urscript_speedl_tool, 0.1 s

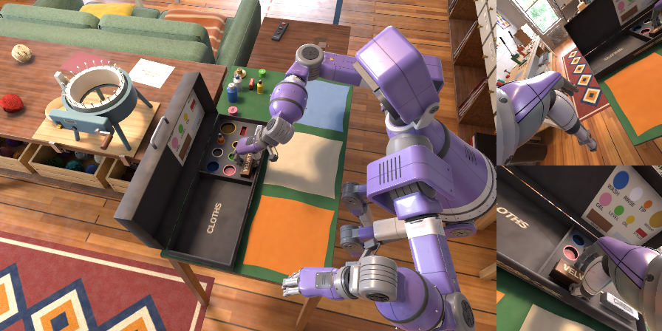R -46 1049 688, 0 100 1, -97 0 24, 34, tips 16 24 124, 24 73 126, 6 73 126, -10 42 56. L 117 888 218, 0 100 0, 98 0 -18, 96, tips 15 12 123, 21 -106 124, 4 -106 125, -13 -107 122. Base. Camera 1096, -4 84 54, 100 4 0

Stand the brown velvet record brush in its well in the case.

speedl(in_tool([0.000, 0.002, -0.040, 0.00, 0.00, 0.00]), a=5) # right
rq_move(156) # right
set_thumb([0.001, -0.020, 0.003]) # right
set_index([0.000, 0.017, 0.000]) # right
set_middle([0.000, 0.000, 0.000]) # right
set_ring([0.000, 0.000, 0.000]) # right
speedl(in_tool([0.000, 0.000, 0.000, 0.00, 0.00, 0.00]), a=5) # left
rq_move(0) # left
set_thumb([0.000, 0.000, 0.000]) # left
set_index([0.000, 0.000, 0.000]) # left
set_middle([0.000, 0.000, 0.000]) # left
set_ring([0.000, 0.000, 0.000]) # left
set_base([0.000, 0.000, 0.00])
